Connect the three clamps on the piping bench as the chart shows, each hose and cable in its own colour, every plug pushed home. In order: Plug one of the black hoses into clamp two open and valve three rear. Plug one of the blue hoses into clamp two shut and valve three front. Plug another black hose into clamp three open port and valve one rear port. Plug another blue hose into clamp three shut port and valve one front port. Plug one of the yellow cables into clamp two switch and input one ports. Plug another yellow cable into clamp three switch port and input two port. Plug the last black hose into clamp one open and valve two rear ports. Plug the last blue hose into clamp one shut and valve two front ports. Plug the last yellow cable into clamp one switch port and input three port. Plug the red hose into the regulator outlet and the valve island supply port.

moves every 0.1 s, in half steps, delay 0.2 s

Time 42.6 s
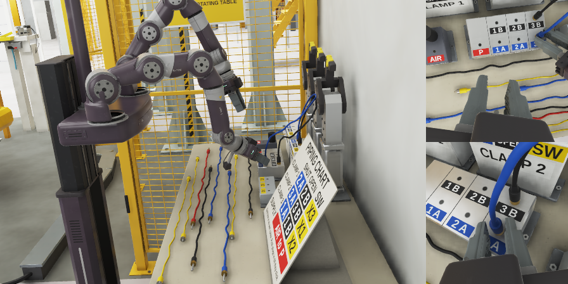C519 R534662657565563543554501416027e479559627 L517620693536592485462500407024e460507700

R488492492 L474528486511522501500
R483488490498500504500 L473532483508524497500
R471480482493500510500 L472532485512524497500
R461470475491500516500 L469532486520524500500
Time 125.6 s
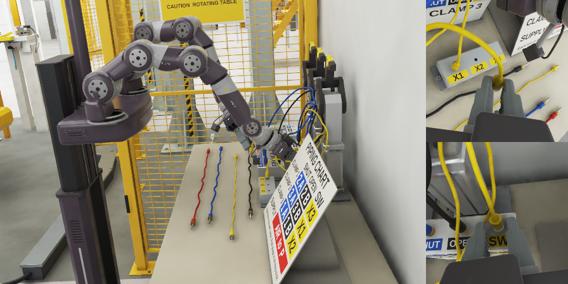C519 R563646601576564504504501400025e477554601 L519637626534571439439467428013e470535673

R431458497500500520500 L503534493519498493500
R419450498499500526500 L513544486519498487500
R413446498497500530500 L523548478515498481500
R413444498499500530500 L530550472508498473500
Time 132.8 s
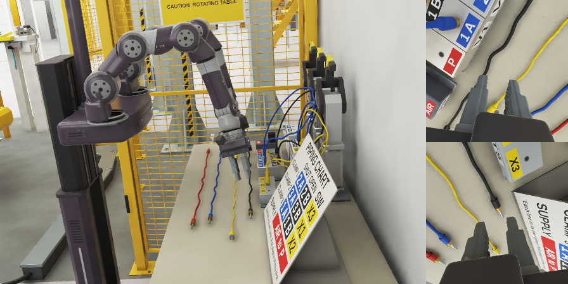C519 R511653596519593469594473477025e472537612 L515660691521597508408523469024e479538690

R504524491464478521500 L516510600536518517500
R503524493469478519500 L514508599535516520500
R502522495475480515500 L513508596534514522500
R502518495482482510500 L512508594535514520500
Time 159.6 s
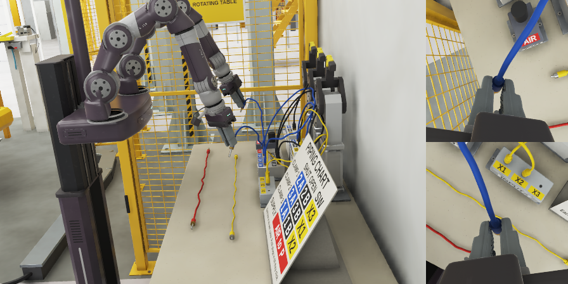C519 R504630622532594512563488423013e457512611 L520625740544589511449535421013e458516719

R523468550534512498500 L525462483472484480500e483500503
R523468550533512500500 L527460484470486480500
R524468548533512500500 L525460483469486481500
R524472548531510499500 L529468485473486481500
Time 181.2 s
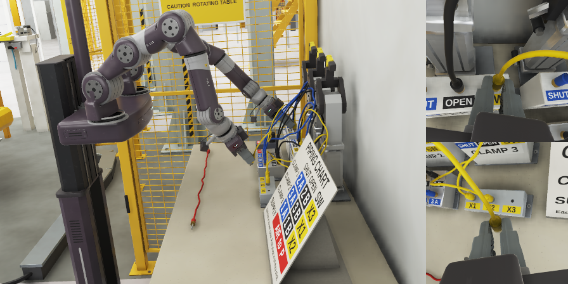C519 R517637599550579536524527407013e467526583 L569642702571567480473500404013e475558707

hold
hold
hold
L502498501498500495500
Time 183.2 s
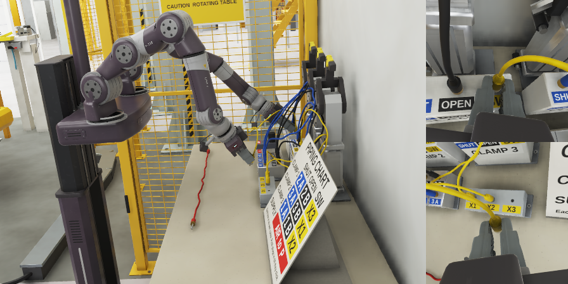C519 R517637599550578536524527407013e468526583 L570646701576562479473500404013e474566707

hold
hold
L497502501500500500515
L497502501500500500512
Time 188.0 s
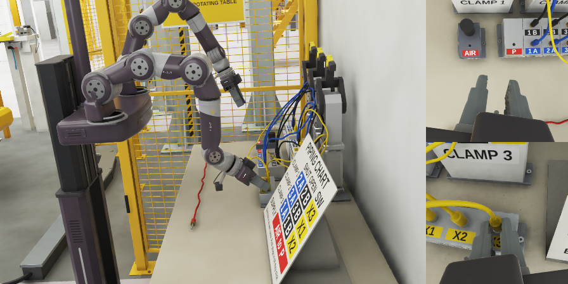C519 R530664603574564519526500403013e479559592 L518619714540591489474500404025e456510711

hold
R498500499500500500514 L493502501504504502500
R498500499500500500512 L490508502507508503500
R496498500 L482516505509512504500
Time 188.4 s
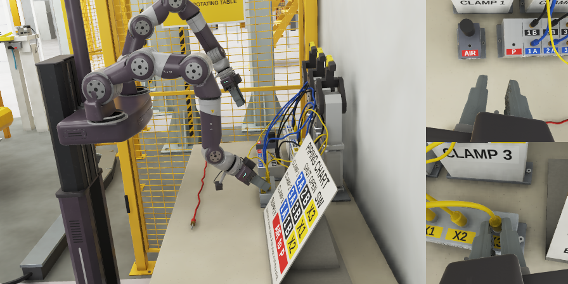C519 R530664603574565519525500403013e479558592 L518619714540591489473500404025e456510711

R492494498499500502500 L476522509513516506500
R484490497 L471528511516522503500
R477486494499500506500 L468532512518526499500
R465478491496500514500 L466532513522526501500
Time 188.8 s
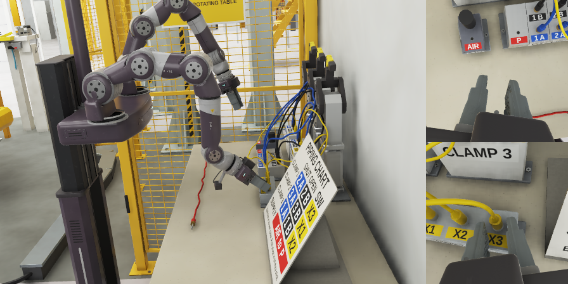C519 R529664602573565519525500403025e479558592 L515623715536593493463507408025e458510711

R452470489494500519500 L464534512523526506500
R449466488492496523500 L463536514525526513500
R449470488488490525500 L465534515526524516500
R452484489487484525500 L467534516527524519500
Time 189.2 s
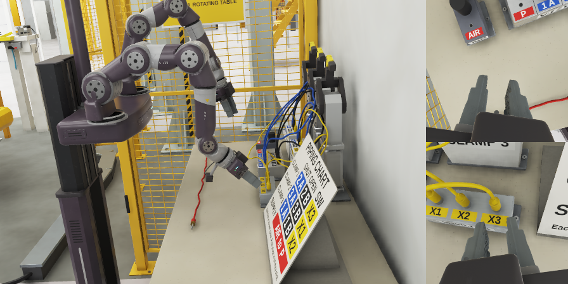C519 R520659600566574517526499403025e477549591 L507631718532595501444520420025e457515710

R458494492486480520500 L465534515527524519500
R462500491487476518500 L463538514525524518500
R459504492488474521500 L463534514525526518500
R459504492488472521500 L462532516525526518500
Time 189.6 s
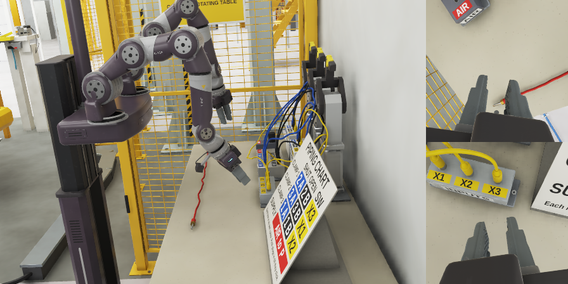C519 R512656598552584516536495407025e474539590 L501638722521597514429525434025e468516709

R459504492488472521500 L464532516524524515500
R459506492490474522500 L467532516524524515500
R462506491491474520500 L467532516523526517500
R462506491489476519500 L467532516523526517500
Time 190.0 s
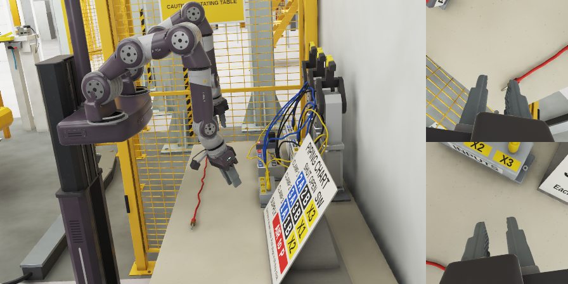C519 R502657597533593517558495419025e472535589 L493647725511595530413524457025e474523707

R460504491485476519500 L467532516525524518500
R461506489479478517500 L467530516525524518500
R462506487475480515500 L467530516523524517500
R462506487473478516500 L468530516523524517500
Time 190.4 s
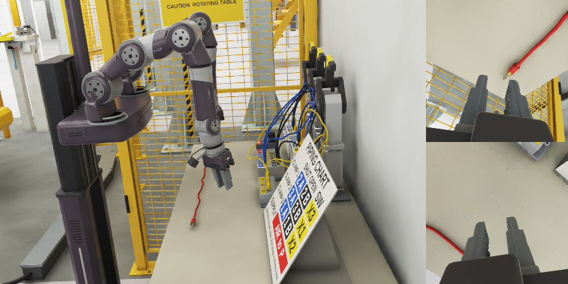C519 R494658594516598512572496431025e473534589 L486654729505589546404517478025e480532703

R462508487469478515500 L468530516524524515500
R460510486469478515500 L472526514522522514500
R460508486468478516500 L475522511519520511500
R463508485468478516500 L481516507514516508500
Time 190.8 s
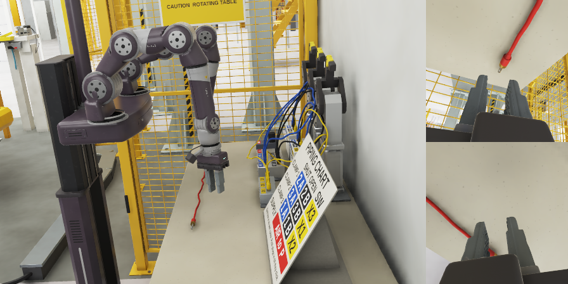C519 R488660592506600495582492443025e468535596 L480661732504581558400507496025e484545698

R465508484467478516500 L491508505507508503500
R465506484462476516500 L495504502504504502500
R465504484460476515500
R465504484461476513500
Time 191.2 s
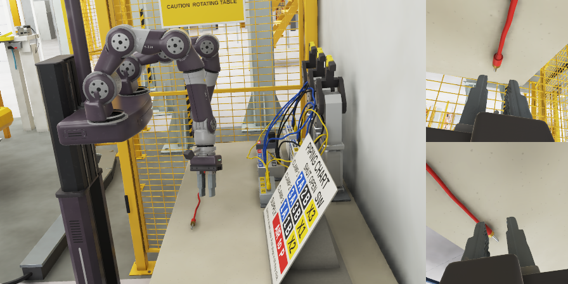C519 R479663588496595468592491463025e465540605 L476664734505574567400500508025e486554695

R467504485463474514500
R471504487469478515500
R475504488476482513500 L498498499
R482502492484488510500
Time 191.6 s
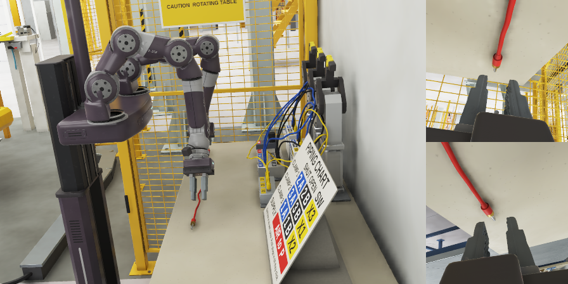C519 R473664585495583444598493481025e464548615 L476665734506574567400500509025e486554694

R486502496492494507500
R492500498497496503500
hold
hold
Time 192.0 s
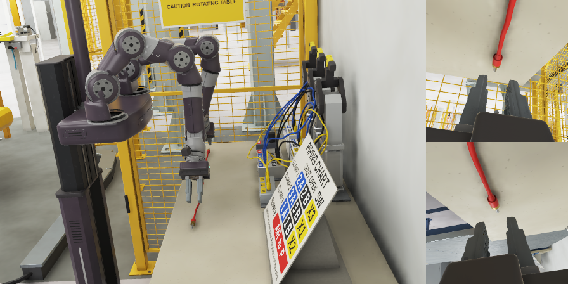C519 R469665583494574433600500491025e464553620 L476665734506574567400500509025e486554694

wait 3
R498500499
hold
hold
R496508489500500500496 L498506508500498500497
R494520480500498500500 L501518518
R493530473502496501500 L504530526499498497500
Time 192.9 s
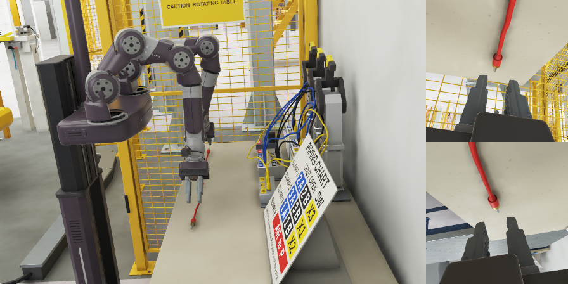C519 R468665583495574433600500492025e464553620 L476665734506574567400500509025e486554694

R493538468502496501500 L503536532499496497500
R493538473501496498500 L501534527
R495532482 L500530515
R496524489 L498522508500500500500
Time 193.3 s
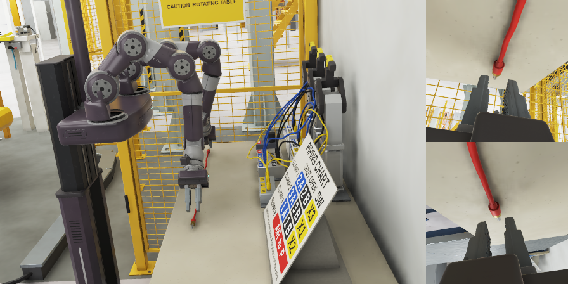C519 R467672577495574433600501494021e465560615 L477671740504574567400500506022e487560701

R498514495 L498514504
R499506497
hold
L500498500
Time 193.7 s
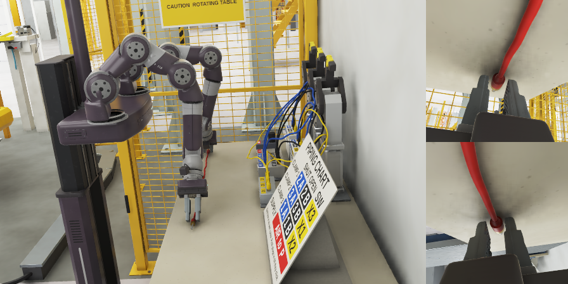C519 R467677574496574433600500495021e465566613 L477676742504574567400500506022e487566704

hold
R498500499500500500479 L498498499500500500478
hold
hold
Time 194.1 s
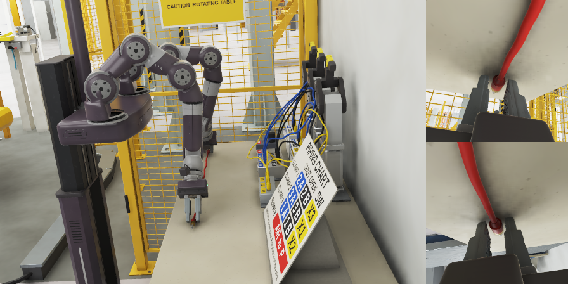C519 R467678574497574433600500495021e465566613 L477677742504575567400500506019e487566704

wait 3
R498498499
R498492499 L498492499499498497500
R498484499503502499500 L498484499497496497500
R497472501508506497500 L498472499494494495500
R499462502511510496500 L500460500490490493500
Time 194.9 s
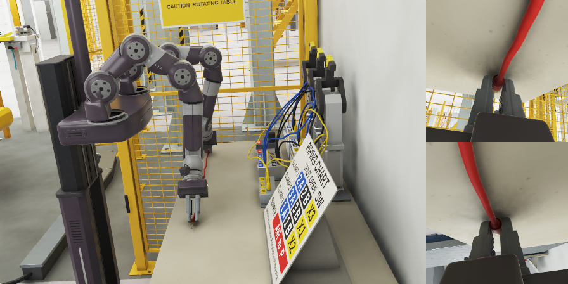C519 R467677574496575433600500495013e465565613 L478676742504575566400501505013e487565705

R502460505515512496500 L503458503486486492500
R506462511519514493500 L506462505483482488500
R511470518521518492500 L511470505479478488500
R516480523521520492500 L515478505476474491500
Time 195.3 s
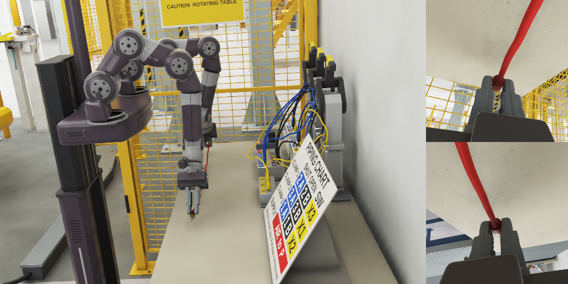C519 R468670575495580440599498488013e464555609 L478669743504579561400506498013e486555708

R517484525522518490500 L519484506473472492500
R518486528522518490500 L521486507473472492500
R518486528522520490500 L518486508474474490500
R518486528525520489500 L518484508475476488500
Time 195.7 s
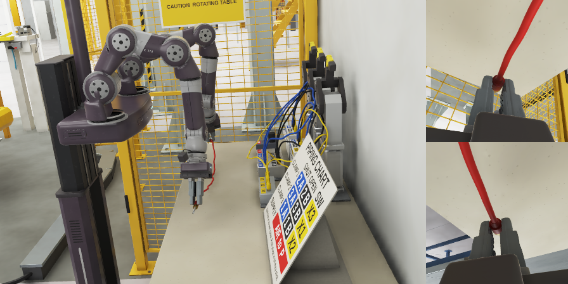C519 R471665579493588452597494476013e463545606 L481664744501587548403512480013e481543717

R518486528525518489500 L517484506477476487500
R518486528522518490500 L519484506478476486500
R518486528522518490500 L519486506476478485500
R518486528524518491500 L519484506477480483500
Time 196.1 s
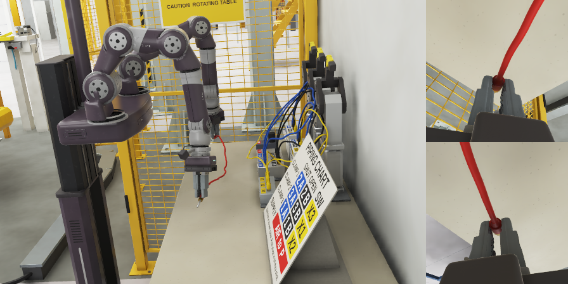C519 R475662586495595469592492461013e463539603 L486661746500595530410513459013e476537726

R513488524520516494500 L513484506481484485500
R511490518516514494500 L509488504484486486500
R510490516514512493500 L507490503486486487500
R511488518517512492500 L507488503487486485500
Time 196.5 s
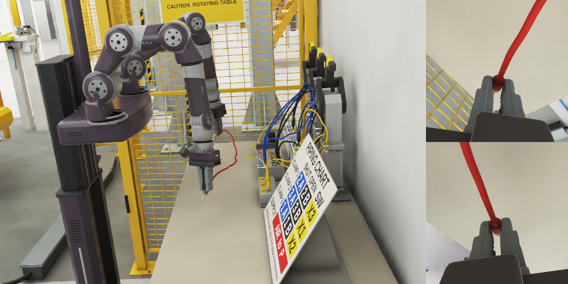C519 R479658593499599487585494447013e465534600 L491658748509599513420515442013e471533732

R516486523519514491500 L513486506484482482500e438512496
R520484524522518490500 L517484506481480478500
R519484526522520490500e521492488 L515484505484478477500e437522484
R518484528524520491500e506490487 L520482505488474477500e446520480
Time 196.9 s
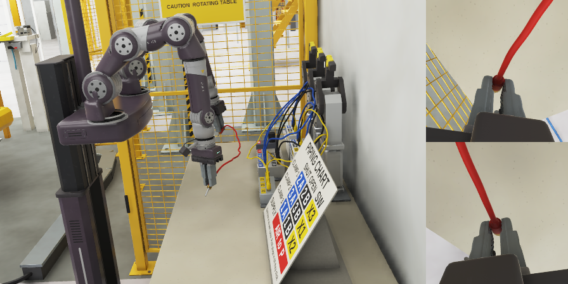C519 R483656597504600499578496438013e469530598 L494656749521598504430517431013e460535733

R518482528525518489500e500492487 L518482504492472479500
R521482527522518490500e497494492 L518482504495472478500
R523482530520520489500e496494498 L520482505495472478500
R527480537521520488500e499496502 L526482496490474478500
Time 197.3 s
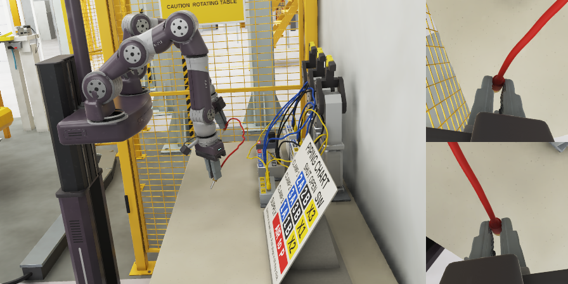C519 R488652603512598515568503427013e471527595 L498652751536593500447520417013e449539729

R536478547524518487500 L533480480487476476500e483512479
R543478559526518486500 L541478464485478475500e494506480
R552476570528516486500 L546478446480482476500e501506478
R558474579530514487500 L551478436478486477500e508506477
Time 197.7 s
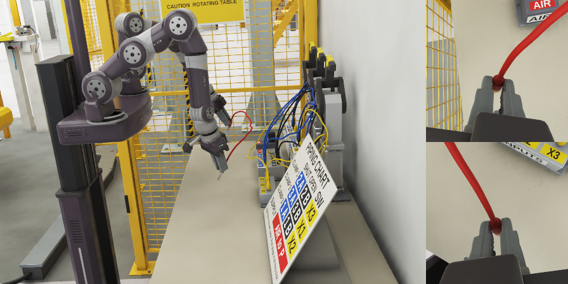C519 R493648610522594526559508419013e471526596 L503649750549587502466522408013e443542724

R561474583530514487500 L555476433478486477500e516504479
R558476584526514487500e505508518 L553480436479486479500e526500481
R552480588520512489500e504514550 L550486444484488482500e530502483
R543484594514508493500 L540496455488492488500e530508487
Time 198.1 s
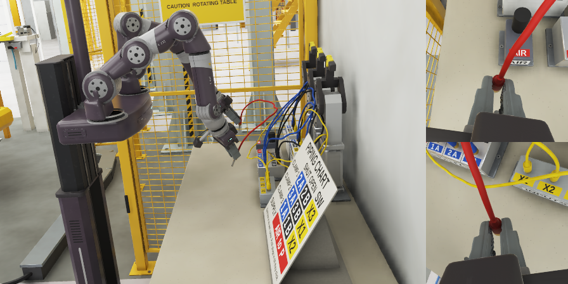C519 R507642629536583543549522416013e472527603 L516644737566575497485510402013e444542719

R533488596509506495500 L535506472493494492500e533512495
R522494600506504496500 L529516485495496496500
R515496601 L523520493
R512498604 L520524494498500499500
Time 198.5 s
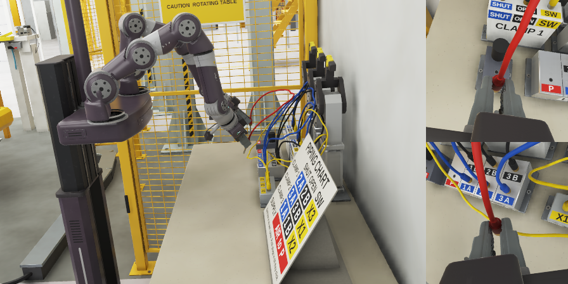C519 R517639646542576549545529415013e472530616 L525642728572569496492502400013e451544716

R510498603501500498500 L522524495
R511498595 L521522497501500498500
R510498584 L517518497
R506498564 L513514495
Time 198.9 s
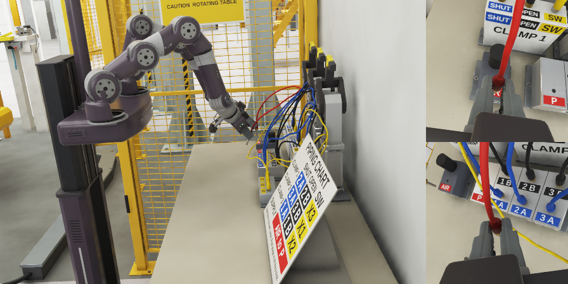C519 R521639672544575550544531415013e469533632 L532648726574568495494500400013e456550716

R501498542503500499500 L509508495500500500500
R499498522
hold
hold
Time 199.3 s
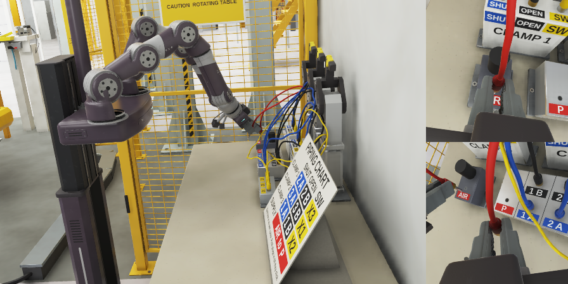C519 R523639686544574550544531415013e467536640 L536652726574567495494500400013e459554716

L498498499
R498498499
hold
hold
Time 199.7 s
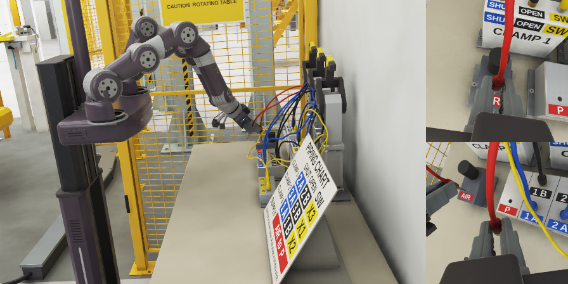C519 R523639688544574551544532416013e467537641 L536652726574567495494500400013e459554716

hold
L505500498501500498500
L512504497
L508506497501500498500
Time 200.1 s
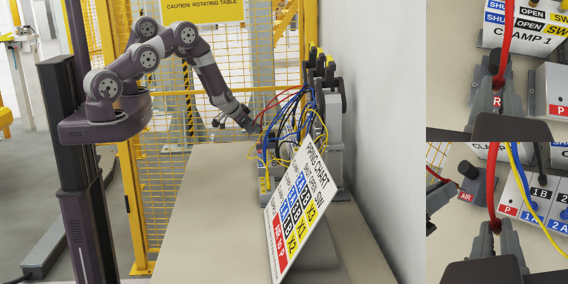C519 R523639688544574551544532416013e467537641 L536652726574567496494500400013e459554716

L501506498
L496508498
L496514498
L498518499
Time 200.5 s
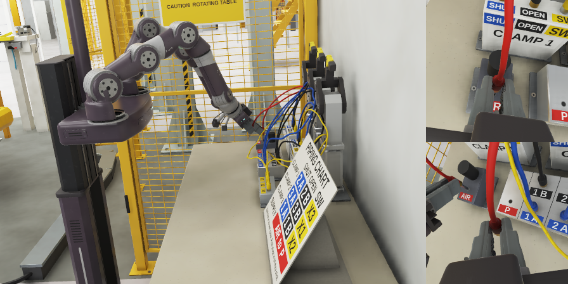C519 R523639688544574551544532416013e467537641 L538654726574567496494501400013e460557716

L498520499
L498520499
L496524498
L498524499
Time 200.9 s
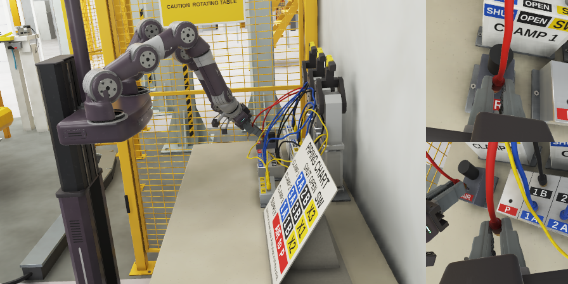C519 R523639688544574551544532416013e467537641 L538658726575566496494500400013e461560717

L496528498
L496528498
L496526498
hold
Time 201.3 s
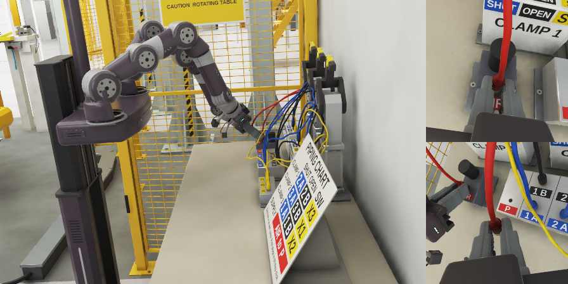C519 R523639688545574551544531416013e467537641 L538661726576565496494501400013e461564717

hold
L498510499
L498504499
L498502499
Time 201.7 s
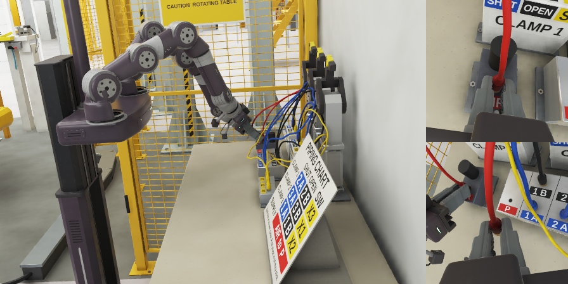C519 R523639688545574551544532416013e467537641 L538662726576564496494501400013e461565717

hold
hold
L498502499499498502514
L498502499499498502512
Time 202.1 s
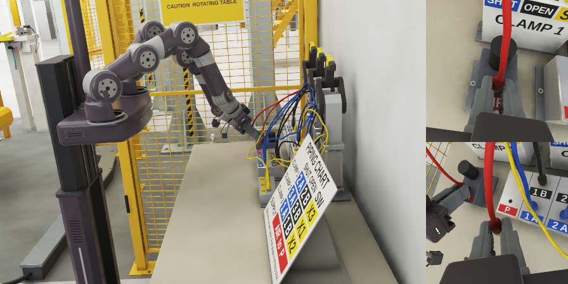C519 R523639688544574551544532416013e467537641 L538662726575566495494501400013e461564717

hold
hold
hold
L493496497
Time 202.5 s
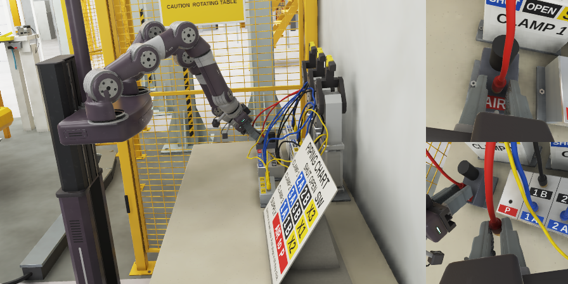C519 R523639688544574551544532416013e467537641 L538663726575566496494500400025e462564717

R496498498498500499500 L489494499
R498498499496500500500 L480490500501500503500
R498498499491500500500 L471484500501502507500
R498500499485500500500 L456470500501502518500
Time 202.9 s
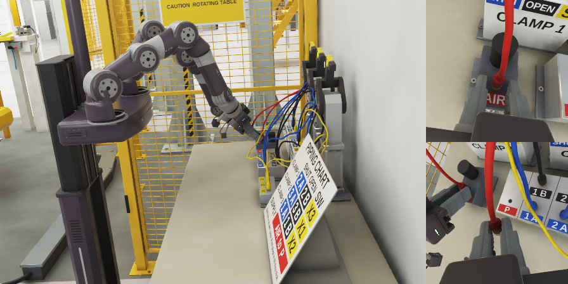C519 R523639688544575550544531415013e467537641 L536662726574567496494500400025e461564717

R503502503482502496500 L440460501502500525500
R508510506480502491500 L427458502503500523500
R515520511482502487500 L425464501501500518500
R526532516488502479500 L442476502
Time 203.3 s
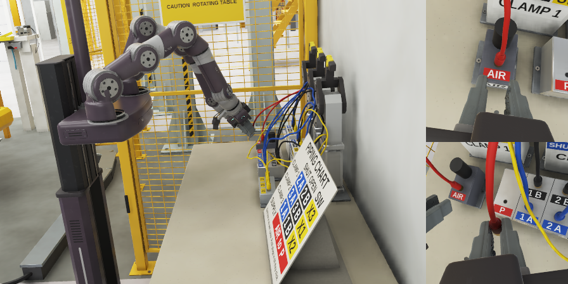C519 R524640689546579541543520412013e465536643 L525655727565576497494501400025e458552717

R534540518493500473500 L462488500
R535542514495500472500 L481496498
R529534513498500475500
R517522506499500482500 L497498497
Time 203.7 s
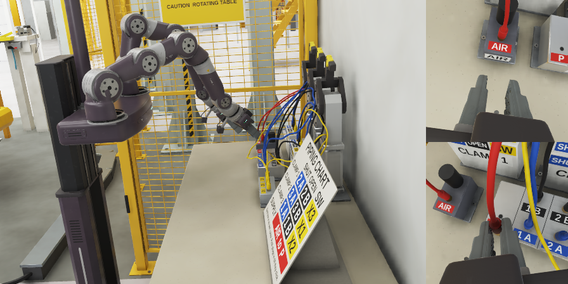C519 R530648693558574534545505411013e465546649 L514651727561580497494500400025e452543717

R508512502501500489500
R502504501501500494500
hold
hold
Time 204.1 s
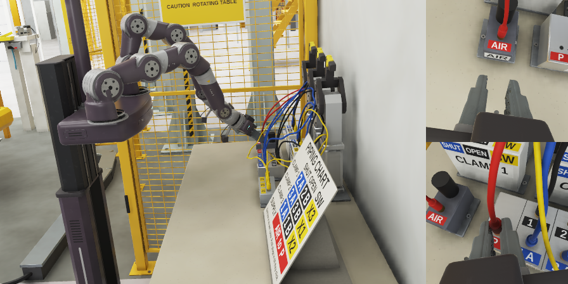C519 R534652695566568533545500411013e466555652 L514651727560580497494500400025e452542717

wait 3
R499496497 L497496497
hold
hold
L499498497
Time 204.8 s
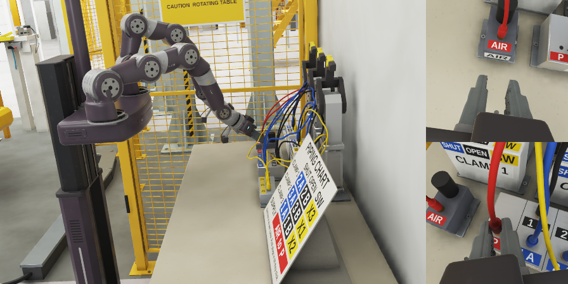C519 R535653695566567533545500411013e466556652 L514651727560580497494500400025e452542717

R503500503502500495500
R507504508505500489500
R504504506
R498506499
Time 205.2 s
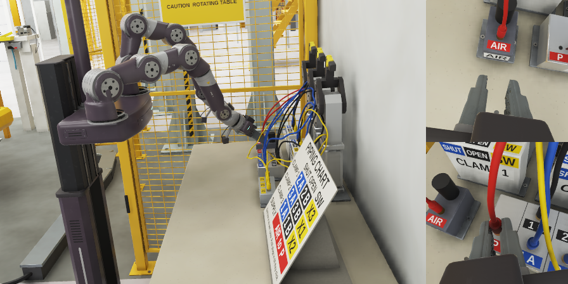C519 R535653696568565534545499411013e466557652 L514651727560580497494500400025e452542717

R498510499
R499512497
R497516497
R497522497
